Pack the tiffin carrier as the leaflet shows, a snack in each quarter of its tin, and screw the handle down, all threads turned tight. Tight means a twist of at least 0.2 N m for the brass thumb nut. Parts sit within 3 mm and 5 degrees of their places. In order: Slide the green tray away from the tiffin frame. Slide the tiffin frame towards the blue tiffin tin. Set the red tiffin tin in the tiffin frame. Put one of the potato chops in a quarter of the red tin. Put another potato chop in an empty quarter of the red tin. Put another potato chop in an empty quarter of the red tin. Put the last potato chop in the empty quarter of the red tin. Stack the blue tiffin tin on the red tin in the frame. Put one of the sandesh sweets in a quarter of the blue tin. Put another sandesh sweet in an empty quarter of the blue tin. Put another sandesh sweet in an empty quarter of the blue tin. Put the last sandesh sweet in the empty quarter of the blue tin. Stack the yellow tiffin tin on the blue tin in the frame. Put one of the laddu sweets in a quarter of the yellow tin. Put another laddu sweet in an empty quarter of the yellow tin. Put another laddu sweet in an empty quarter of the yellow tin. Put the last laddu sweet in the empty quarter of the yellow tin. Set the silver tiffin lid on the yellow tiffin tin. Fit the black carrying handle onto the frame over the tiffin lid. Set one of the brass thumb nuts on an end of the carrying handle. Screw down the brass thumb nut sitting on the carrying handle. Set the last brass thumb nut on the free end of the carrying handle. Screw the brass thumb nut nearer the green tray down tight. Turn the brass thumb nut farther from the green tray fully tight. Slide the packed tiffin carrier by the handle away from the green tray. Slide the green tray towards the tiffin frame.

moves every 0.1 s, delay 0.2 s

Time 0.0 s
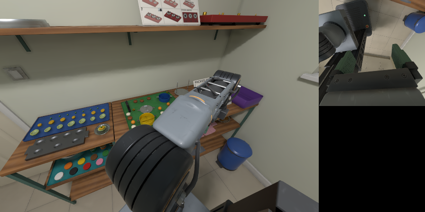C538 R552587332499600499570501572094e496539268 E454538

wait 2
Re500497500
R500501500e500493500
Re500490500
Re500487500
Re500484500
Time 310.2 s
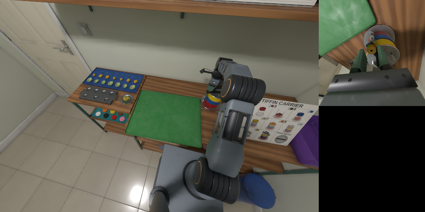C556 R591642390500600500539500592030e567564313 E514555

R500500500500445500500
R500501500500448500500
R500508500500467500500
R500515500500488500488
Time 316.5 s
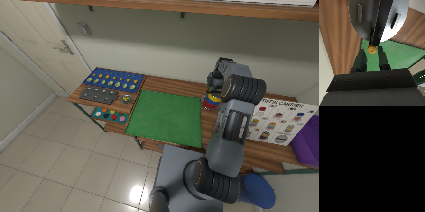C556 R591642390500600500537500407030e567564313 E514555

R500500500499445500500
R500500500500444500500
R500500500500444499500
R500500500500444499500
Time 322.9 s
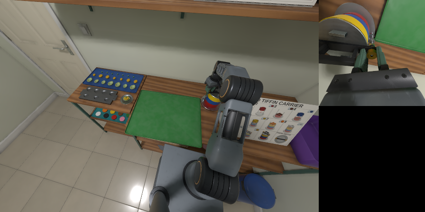C556 R591647390500600499403500474025e567566314 E514555

R500472500500500500500
R501469499500498500503
R504477499500492500500
R507488499500486500500
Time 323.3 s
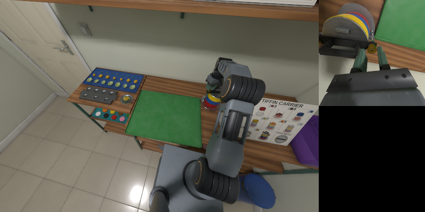C556 R591640390500600499403500475029e567564313 E514555

R508497499500482500500
R508500498500481500500
R508500498500481500500
R509500498500483500500
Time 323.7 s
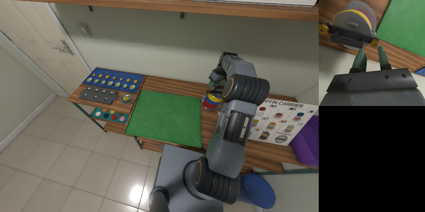C556 R593634389500600499409500458032e567562311 E514555

R510500498500487500500
R512500498500490500500
R511500498500485500500
R509501498499477500500
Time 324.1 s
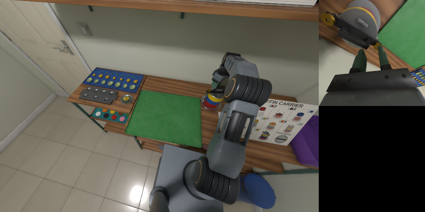C556 R597634389500600500422500437032e569562311 E514555

R510500498499467500500
R513500498500460500500
R516500498500457500500
R517500497500456500500
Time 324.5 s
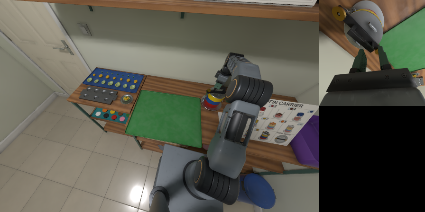C556 R602634388500600499447499415032e571564311 E514555

R518500497500456500500
R517500497500457500500
R515500497500458499500
R513500498500461499500
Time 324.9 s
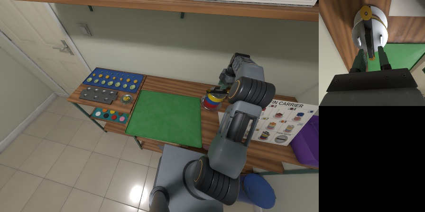C556 R609634387500600499509499400032e574566311 E514555

R510500498500470500500
R508500499500478500500
R510500498500480500500
R514500497500479500500
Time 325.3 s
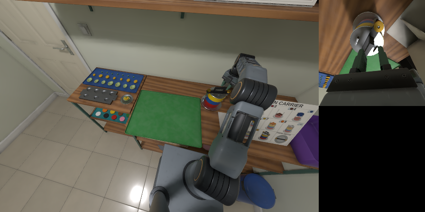C556 R614634386500600500559500419032e577567311 E514555

R516500497500476500500
R514501498500472500500
R513502498499468499500
R515503497499467499500
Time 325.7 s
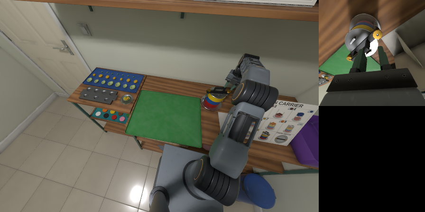C556 R620634385500600500582500442032e580569311 E514555

R513503498500474500500
R508503499500484500500
R503501499500493500500
R501500499500498500500
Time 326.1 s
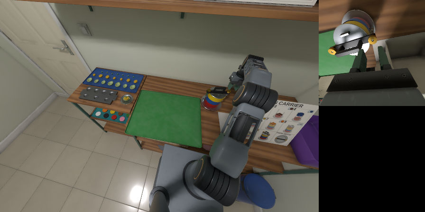C556 R625635384500600500598500483032e583572312 E514555

hold
hold
hold
hold
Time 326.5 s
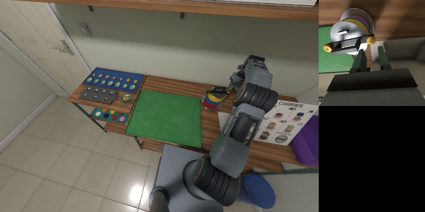C556 R626635384500600500599500489032e583573312 E514555

hold
R500498501500498500500
R500496501500494500500
R500496501500487500500
R500498502500480500500
R500500502500478500500
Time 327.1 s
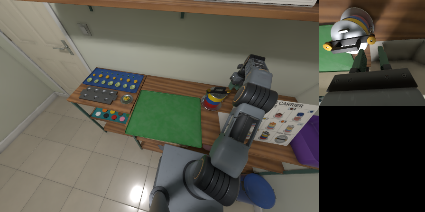C556 R626634384500600500600500495032e583573312 E514555

R500501502500478500500
R500500502500473500500
R500500503500466500500
R501501503500463499500
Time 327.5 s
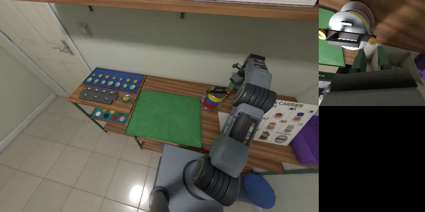C556 R626634385500600500596500528032e583574312 E514555

R501502503500463499500
R500501502500467500500
R500501502499474500500
R500501501500485500500
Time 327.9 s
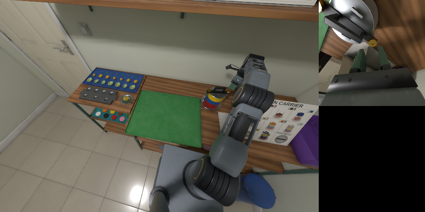C556 R627635386500600500568500573032e583575313 E514555

R500502502500493500500
R500501501
hold
R500501500500500500500
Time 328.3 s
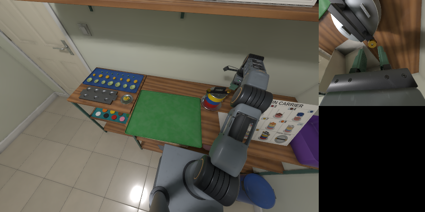C556 R627635387500600500552500585032e584577314 E514555

hold
hold
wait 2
R501507500
R502514500
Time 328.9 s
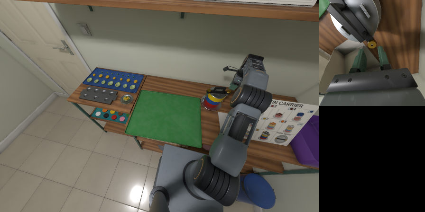C556 R627636387500600500552500585032e584577314 E514555

R501521500
R500523500
R500520500
R500515500
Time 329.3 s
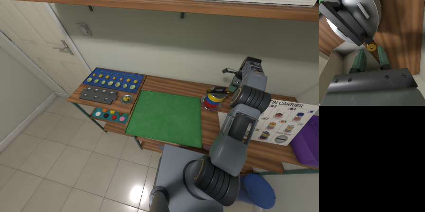C556 R627641387500600500552500585032e584579314 E514555

R500508500
hold
hold
R500499500500500500481
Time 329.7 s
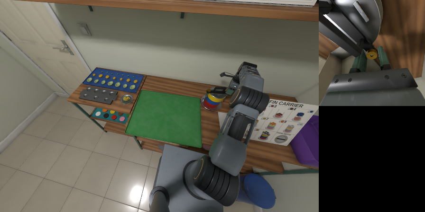C556 R627648387500600500552500585032e585580315 E514555

hold
hold
hold
hold
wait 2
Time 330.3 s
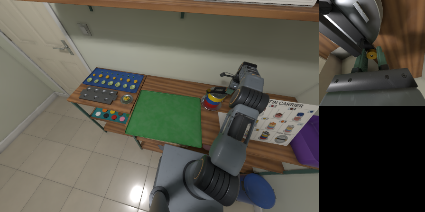C556 R627647387500600500552500585025e585580315 E514555

hold
R501500500500523500500
R501500500500545500500
R501500500501555500500
R501500501501553500500
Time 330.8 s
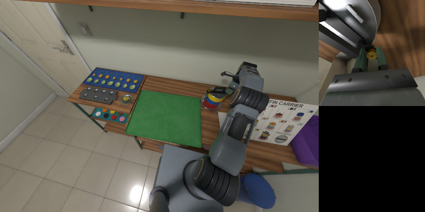C556 R627647387500600500570500572025e585580315 E514555

R501500501501541500500
R501500501500527500500
R501500501500520500500
R501500501501519500500
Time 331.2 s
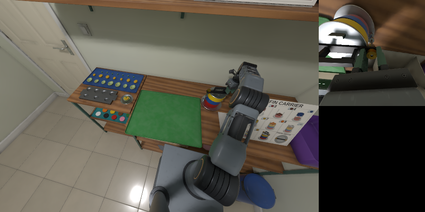C556 R627647387500600500599500514025e585580315 E514555

R501500501501518500500
R501500501501518500500
R501500501500519500500
R501500501500519500500
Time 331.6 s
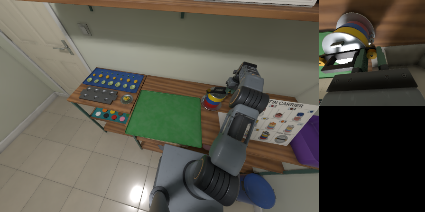C556 R627647387500600500599500487024e585580315 E514555

R501500501500519500500
R502500501501518500500
R502500501501518500500
R502500501501521500500
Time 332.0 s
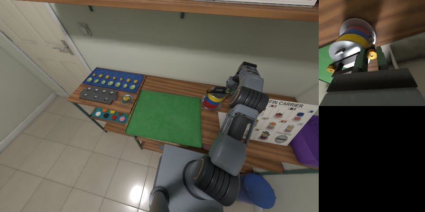C556 R627647387500600499592500460024e585581315 E514555

R502500500500534500500
R501500500500545500500
R501500499500539500500
R501500500500527500500
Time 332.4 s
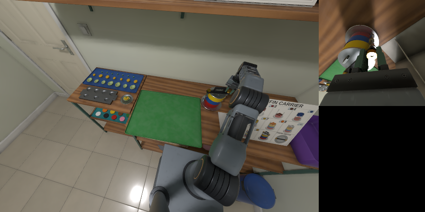C556 R627647387500600500568500427024e585581315 E514555

R501500500500520500500
R500500500500497500500
hold
hold
